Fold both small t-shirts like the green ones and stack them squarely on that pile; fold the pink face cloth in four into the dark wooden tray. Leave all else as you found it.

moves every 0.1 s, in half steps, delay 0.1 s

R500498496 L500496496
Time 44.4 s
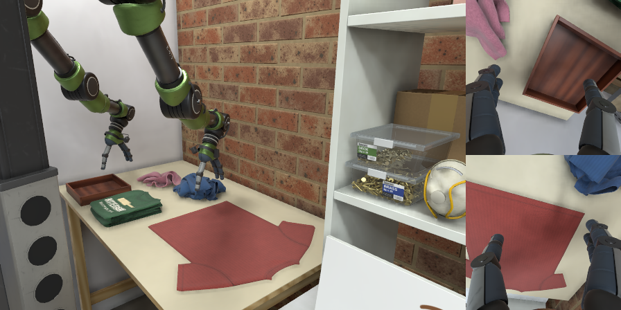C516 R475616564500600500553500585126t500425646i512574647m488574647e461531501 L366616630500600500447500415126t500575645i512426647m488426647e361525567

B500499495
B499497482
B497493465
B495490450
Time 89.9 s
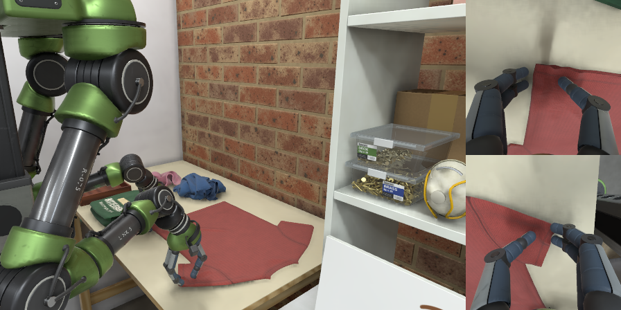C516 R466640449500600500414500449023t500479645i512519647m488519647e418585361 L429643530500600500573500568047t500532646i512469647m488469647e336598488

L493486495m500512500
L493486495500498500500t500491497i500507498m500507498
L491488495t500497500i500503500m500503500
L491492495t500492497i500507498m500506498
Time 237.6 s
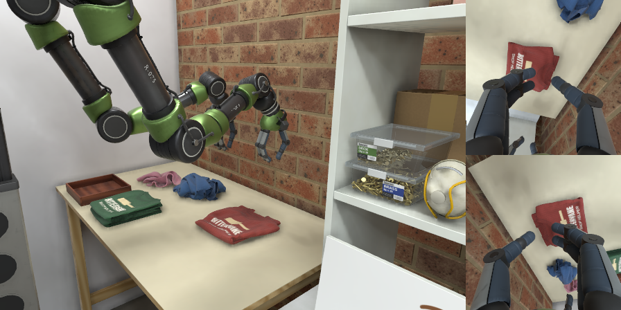C516 R530578521500600500409500458026t500478645i512521647m488521647e464547446 L492578559500600500561500579025t500522646i512480646m488479646e406549512

hold
hold
hold
R498504499e503504503 L498504499e504504501
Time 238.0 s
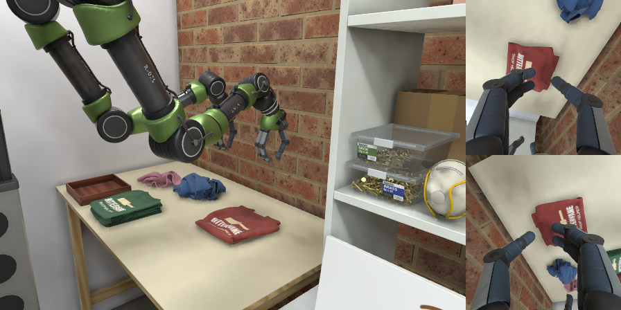C516 R530578520500600500409500458026t500478645i512521647m488521647e464547446 L492578559500600500561500579025t500522646i512480646m488479646e406550512

R498514499e503514503 L498514499e504514501
R498528499e503528503 L498530499e504530501
R498542499e501542503 L498544499e504542501
R499556497e502550501 L499556497e502552501
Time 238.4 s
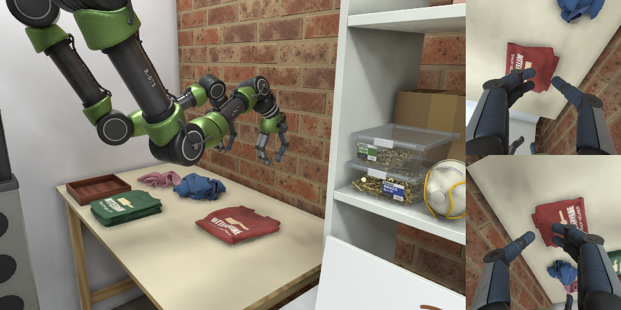C516 R530581521500600500409500458026t500478645i512521647m488521647e464549446 L492581559500600500561500579025t500522646i512480646m488479646e406552512

R499564497e500554500 L499564497e500554500
R499562497e500554500 L499562497e500554500
R498558499e502554501 L498558499e502554501
R498554499e501554503 L498554499e502554501
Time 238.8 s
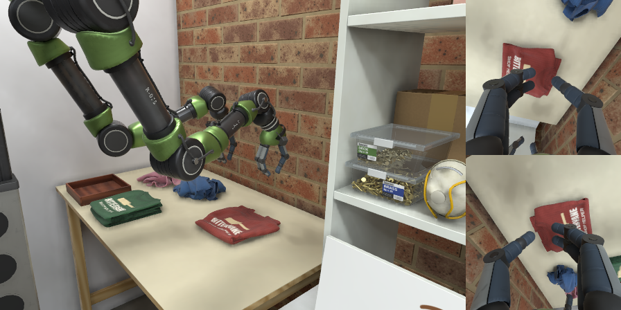C516 R530591520500600500409500458026t500478645i512521647m488521647e464557446 L492592559500600500561500579025t500522646i512480646m488479646e405560512

R498554499e501554503 L496554499e502554501
R498554499e501554503 L498554499e502554501
R499552497e503554503 L498552499e504554501
R499552497e501554503 L498552499e504554501
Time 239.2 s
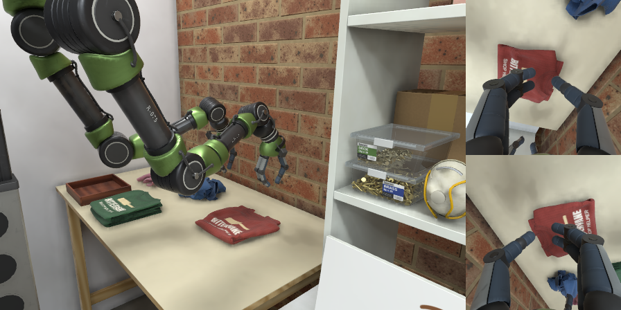C516 R530601521500600500409500458026t500478645i512521647m488521647e464566446 L492601559500600500561500579025t500522646i512480646m488479646e405569512

R499552497e501554503 L499552497e504554501
R498554499e501554503 L499552497e504554501
R498556499e501554503 L499554497e502554501
R498556499e501554503 L498554499e502554501
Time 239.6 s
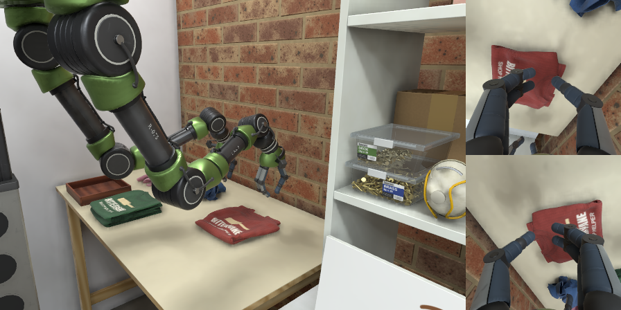C516 R530610520500600500409500458026t500478645i512521647m488521647e464575446 L492610559500600500561500579025t500522646i512480646m488479646e405578512

R498552499e501554503 L498554499e502554501
R499552497e501554503 L498554499e502554501
R499552497e501554503 L498552499e504554501
R499546497e503552503 L498546499e506554502
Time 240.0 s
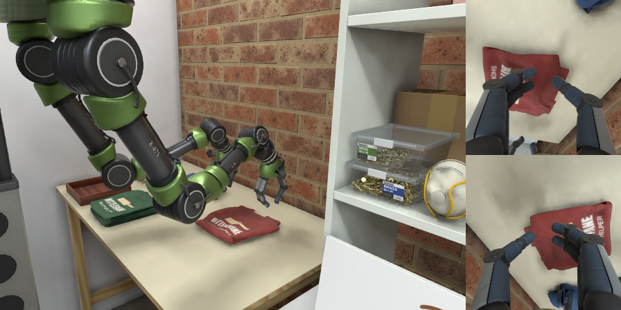C516 R530618521500600500409500458026t500478645i512521647m488521647e464585446 L492618559500600500561500579025t500522646i512480646m488479646e405587512

R498536499e504546506 L498534499e506546502
R498520499e504530506 L499520497e506530502
hold
hold
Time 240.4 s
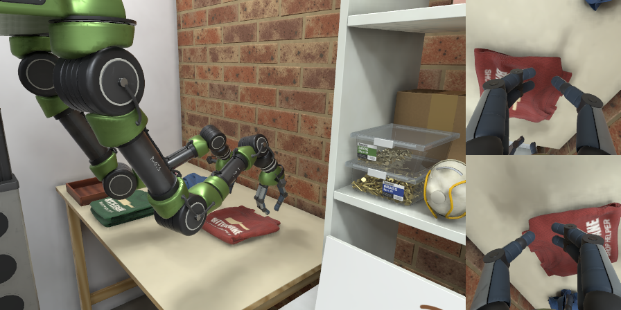C516 R530624520500600500409500458026t500478645i512521647m488521647e464592446 L492624559500600500561500579025t500522646i512480646m488479646e406595512

hold
R504512501 L501512509
R509526505 L501526520
R514540509 L504540529
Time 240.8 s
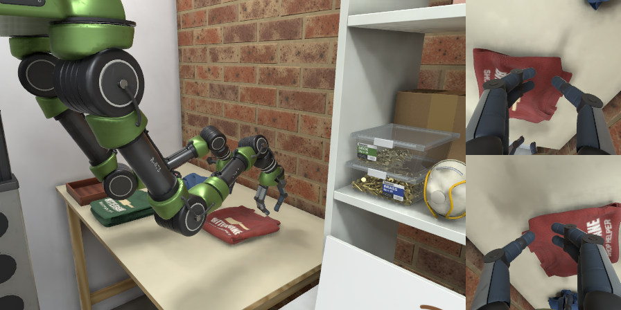C516 R531625521500600500409500458026t500478645i512521647m488521647e464593447 L492625560500600500561500579025t500522646i512480646m488479646e406596512

R514552509 L504550529
R512558509 L504558525
R509562505 L502562518
R506558502 L501558509
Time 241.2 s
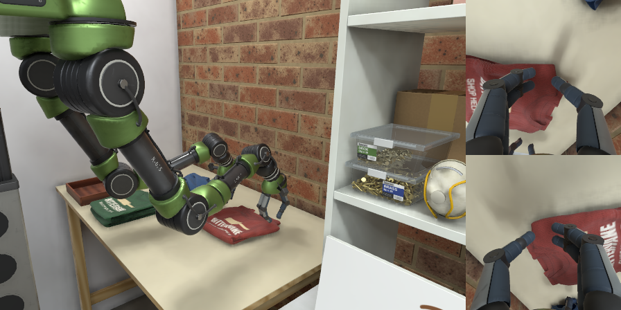C516 R533634522500600500409500458026t500478645i512521647m488521647e465592447 L493634565500600500561501579025t500522646i512480646m488479646e406596513

R502550501 L500550504
R500534500 L500532500
hold
L498506499
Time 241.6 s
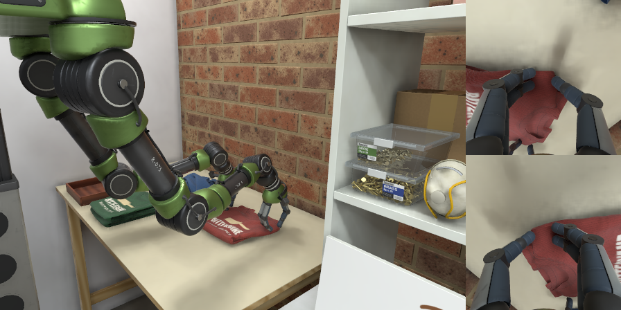C516 R534641523500600500409500458026t500478645i512521647m488521647e465593447 L493641566500600500561500579025t500522646i512480646m488479646e405596514

hold
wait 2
R498500499
R498502499 L499502497
R499504497 L499504497
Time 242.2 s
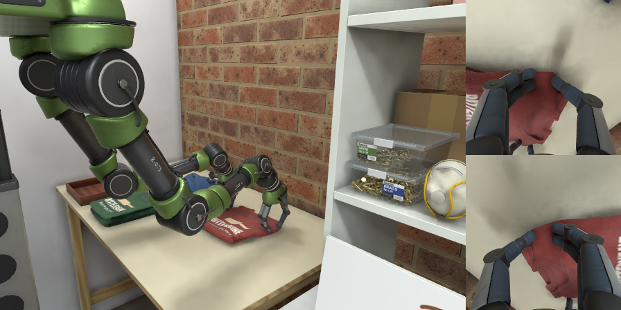C516 R534642523500600500409500458026t500478645i512521647m488521647e465593447 L493642566500600500561500579025t500522646i512480646m488479646e405596513

R499504497 L499506497
R499504497 L498508499
L498508499
R498504499 Lm500500501
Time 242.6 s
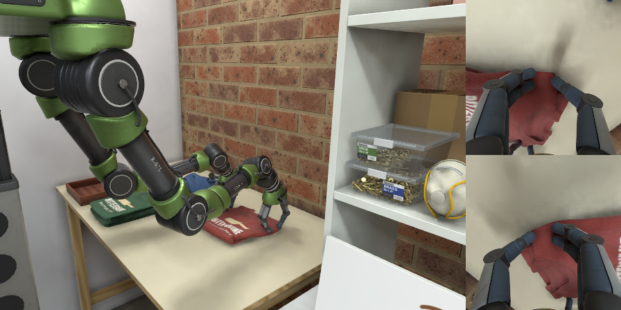C516 R534643523500600500409500458025t500478645i512521647m488520646e465593447 L493643566500600500561500579025t500522646i512480646m488479646e405596513

hold
Rm500501501 Li500499500
Rm500502501 Lm500499501
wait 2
R499504497t500505500i500495500m500496501 Lt500494500i500504501m500504501
R497504497500500500500 L497506497
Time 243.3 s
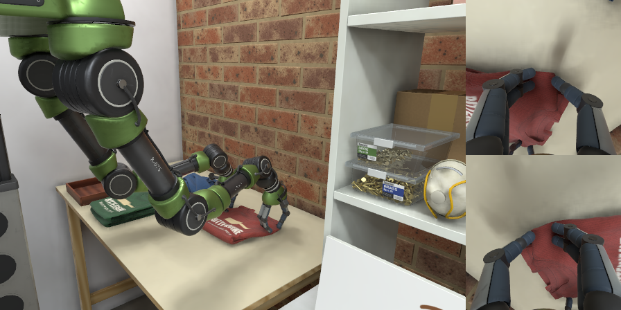C516 R533643523500600500409500458025t500478645i512521647m488520646e465593447 L493643566500600500561500579025t500522646i512479646m488479646e405596514

R495504496t500505500i500495500m500496500 L495504496i500505500
R495504496t500505500i500495500m500495500 L496504494t500494500i500506500m500505500
R494506498t500505500i500495500m500495500 L496504494t500494500i500506500m500505500
R494504498t500505500i500495500 Lt500494500i500506500m500505500
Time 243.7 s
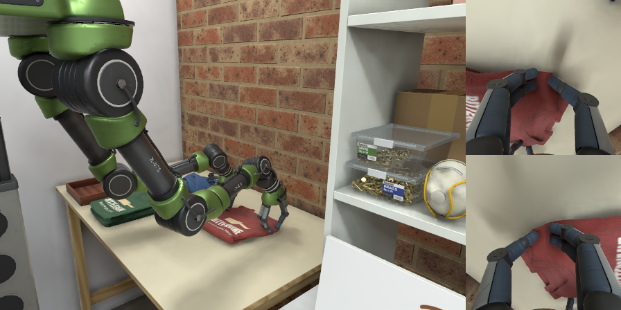C516 R533643522500600500409500458016t500483645i512516647m488517646e465593446 L492643565500600499561500579015t500516646i512484647m488483647e405596513

R495504496t500505500i500495500m500496500 L496506494t500494499i500506499m500505500
R493504495t500505500i500495500m500496501 L496506494t500493499i500506499m500505500
Rt500505500i500494500m500496501 L494506493i500506499m500505500
R493506495t500506499i500494499m500496500 L494504493t500494500i500506500m500505500
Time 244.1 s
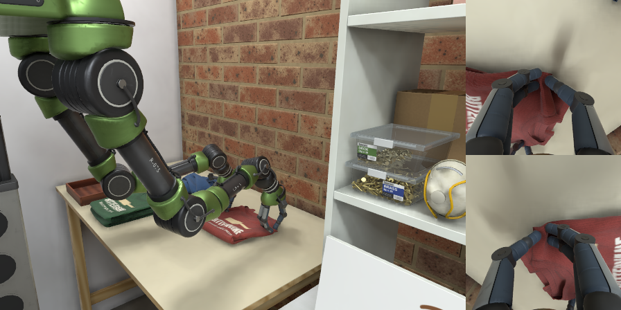C516 R532643522500600500409500458007t500488646i512512647m488513646e464593446 L492643565500600500561500579006t500511646i512489647m488486646e404596513

Rt500507499i500493499m500495500 Lt500499500i500506500m500505500
Ri500494499m500495500 L497506497i500506499m500505500
Rt500506500i500494500 Lt500500499i500507499m500505500
Rt500501499i500493499m500501500 Li500506499m500505500
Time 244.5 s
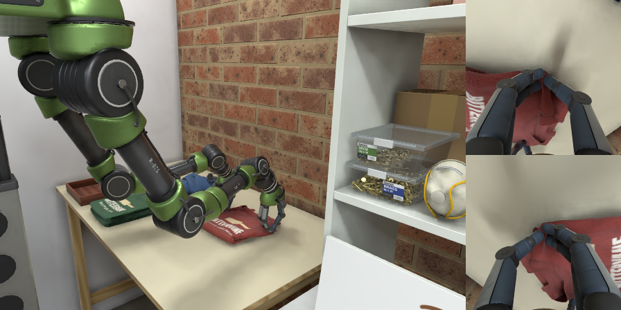C516 R531643522500600500409500458000t500492646i512507648m488508647e464594445 L492643564500600500561500579000t500509647i512494647m488491647e404597512

R499506497t500514493i500489495m500491496 L498506499t500491496i500506497m500505498
Rt500526485i500479489m500481491 Lt500478489i500514492m500514493
Rt500534477i500473483m500475487 L498504499t500468481i500522487m500522488
Ri500473484 Lt500467479i500525485m500523487
Lt500471480i500521487
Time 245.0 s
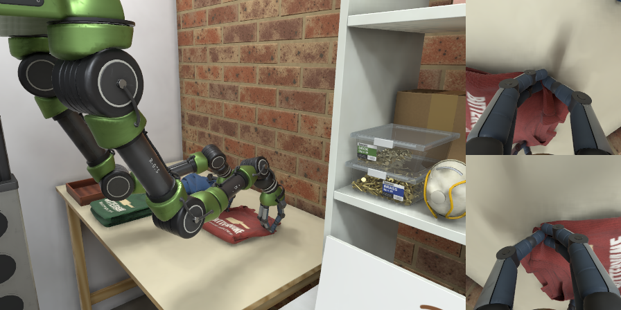C516 R531643522500600500409500458000t500494646i512505648m488507646e464594445 L492643564500600500561500579000t500506645i512499645m488493646e404597512

hold
hold
Lt500473482
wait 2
R495496496 L495496496
R490484492 L490486492
R487474489 L487474489
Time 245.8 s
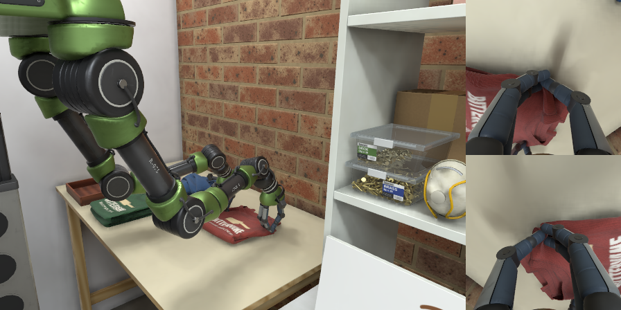C516 R531643522500600500409500458000t500494646i512505647m488507646e464594445 L491643563500600500561500579000t500504644i512502644m488493646e403597512

R483466487 L486466486
R483460487 L484462486
R483460487 L485462484
R487468489 L488470487
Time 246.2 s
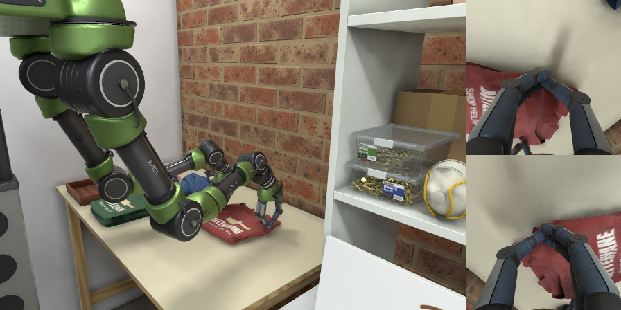C516 R529637520500600500409500458000t500494645i512505647m488507646e462595444 L489638562500600500561500579000t500504644i512502644m488493646e402598511

hold
R495492496 L495490496500498500500
hold
hold
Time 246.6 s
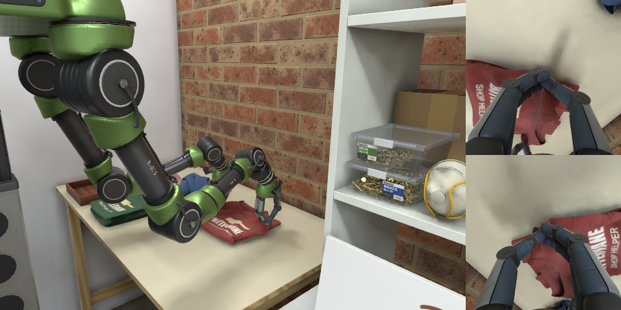C516 R528634519500600500409500458000t500494645i512505647m488507646e461595443 L488635560500600500561500580000t500504644i512502644m488493646e401598510

R498498499500502500500
hold
hold
R499498497500500500500 L500500500
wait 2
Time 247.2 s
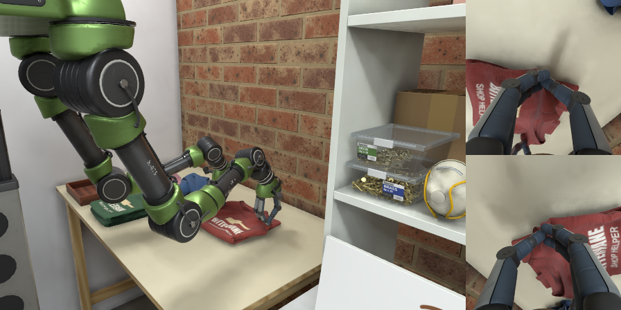C516 R528634519500600500409500459000t500494645i512505647m488507646e461595443 L488635560500600500560500580000t500504644i512502644m488493646e401598510

hold
R497496497 L497496497
R488486491 L490488492
R480476484 L481476487502502501500
R472466477500498500500 L473468481
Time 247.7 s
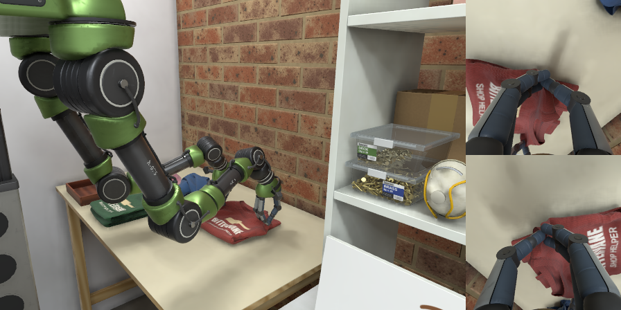C516 R527634519500600500409500459000t500494645i512505647m488507646e461596443 L488634560500600500560500580000t500504644i512502644m488493646e401598510

R469462474 L470464478500502500500
R466458470 L468462477500502500500
R464456470 L467460475
R461454467500498500500 L463458474500502500500
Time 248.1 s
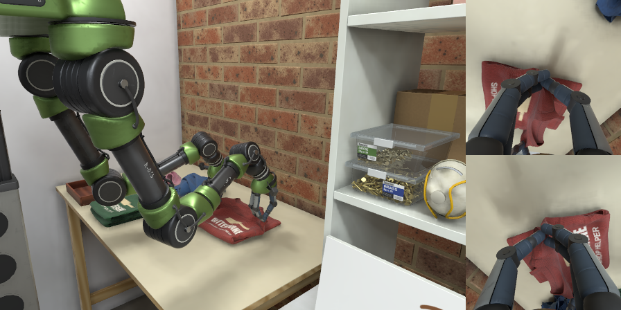C516 R523628515500600500409500458000t500494645i512505647m488507646e459597440 L484629557500600501561500579000t500504644i512502644m488493646e398600509

R458452463 L462456471500502500500
R454448462 L458454470
R453446459 L457452467500502500500
R450438456500498500500 L453444466
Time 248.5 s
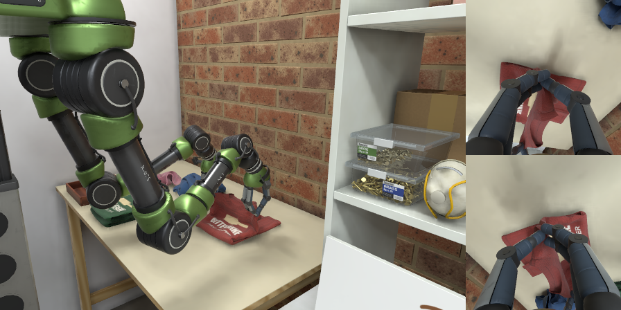C516 R516621509500600500410500457000t500494645i512505647m488507646e455599436 L478622553500600501562499579000t500504644i512502644m488493646e394601506

R446432455 L451438465500502500500
R443426451 L448436462499502502500
R440426450499498502500 L445436458
R436438447 L442448455499502502500
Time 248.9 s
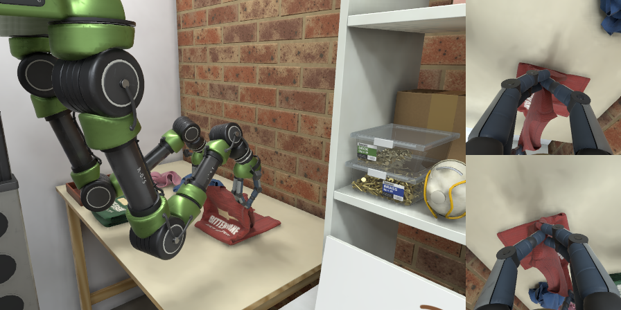C516 R509611503501600501410501457000t500494645i512505647m488507646e452601433 L471614548501600501563499578000t500504644i512502644m488493646e391602505

R435456446 L440462454
R431484445499498502500 L436486453500502500500
R430510442 L435508451
R428536441498498499500 L434530448500502500500
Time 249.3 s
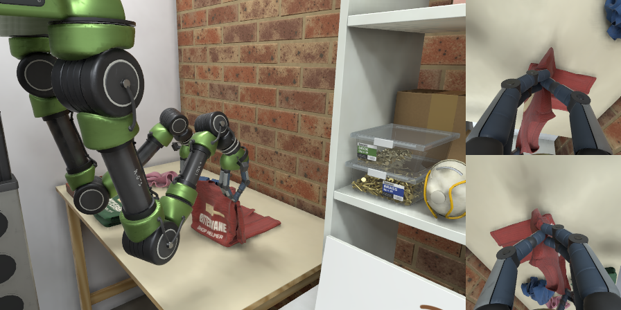C516 R498602494500600501410500456000t500494645i512505647m488507646e449603429 L461606540500600501563499577000t500504644i512502644m488493646e386604502

R426554441498498499500 L434546448
R428564441 L436556449499502502500
R432568443500498500500 L438560449
R435566446 L441558453497502501500
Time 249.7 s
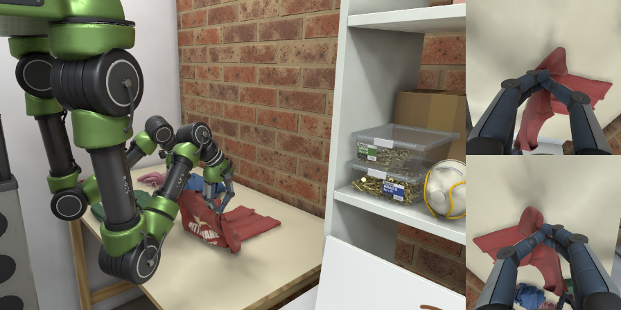C516 R486609484500600500411500455000t500494645i512505647m488507646e439605415 L450612532500600501564499577000t500504644i512502644m488493646e371606496

R438564449499498502500 L443554453498502499500
R443558453499498502500 L446552457
R446556457 L449550460500504500500
R451552461500498500500 L454548464
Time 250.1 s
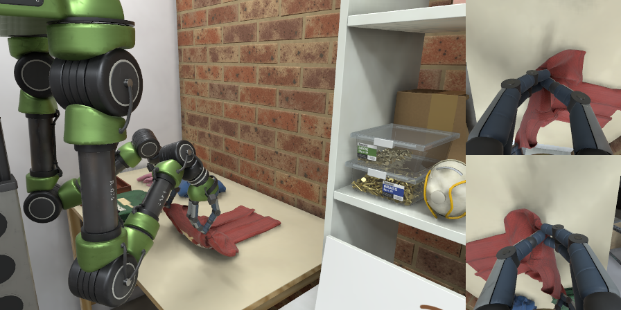C516 R476620476500600500411500454000t500494645i512505647m488507646e432605398 L441622524500600500565500576000t500504644i512502644m488493646e355605492

R452552461 L457546467
R457548465500498500500 L460544468
R460548468 L464544472
R465544472 L467542475
